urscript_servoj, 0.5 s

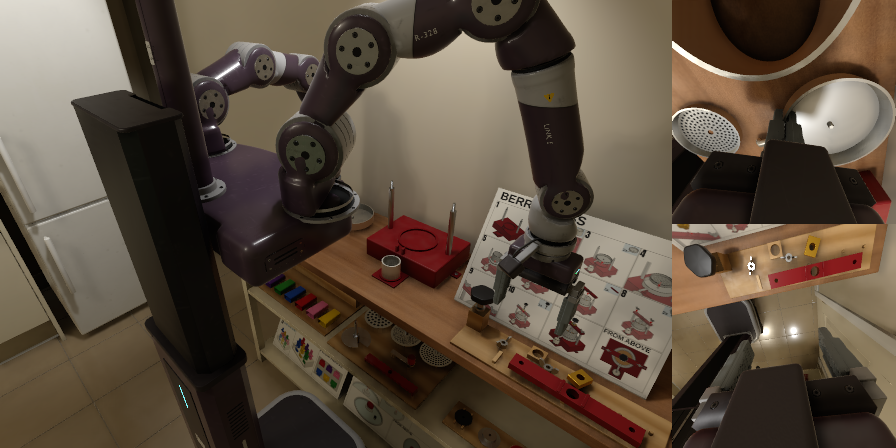R joints 60 29 30 101 0 20 -60, 239 -500 1037, 0 0 -100, 0 -100 0, 94. L joints 5 73 21 74 0 12 56, 460 220 829, 1 0 -100, 87 -50 0, 6. Torso joints 888. Base. Camera -337 -653 1539, 58 62 -53, 71 -70 -4
servoj([1.0512, 0.5068, 0.5161, 1.7638, 0.0001, 0.3560, -1.0514]) # right
rq_move(0) # right
servoj([0.0790, 1.2795, 0.3652, 1.2869, -0.0022, 0.2019, 0.9749]) # left
rq_move(238) # left
set_torso([0.888])
set_base([0.000, 0.000, 0.0000])

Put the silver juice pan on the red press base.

servoj([1.0521, 0.5068, 0.5163, 1.7640, 0.0009, 0.3557, -1.0531]) # right
servoj([0.0790, 1.2363, 0.3736, 1.3227, -0.0036, 0.2005, 0.9757]) # left
rq_move(255) # left
set_base([0.000, 0.000, -0.0003])
